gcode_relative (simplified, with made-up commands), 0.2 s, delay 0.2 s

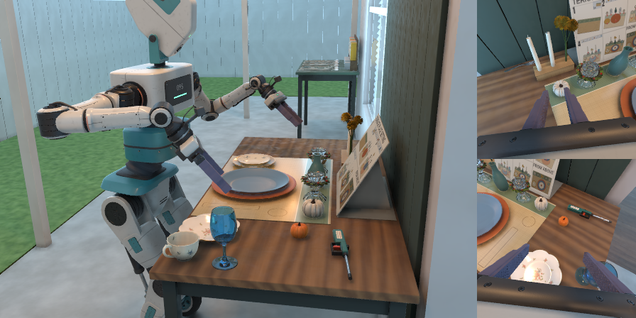R 471 -367 198, 52 33 -79, 53 -85 0, 128. L 482 457 180, 75 -6 -66, -7 -100 1, 36. Base. Camera 1002 -1554 679, -36 88 -31, 93 37 -3

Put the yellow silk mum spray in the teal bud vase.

T2 G91 G1 X33.3 Y-14.0 Z-5.9 A-0.5 B-5.8 C-1.2 S36.0
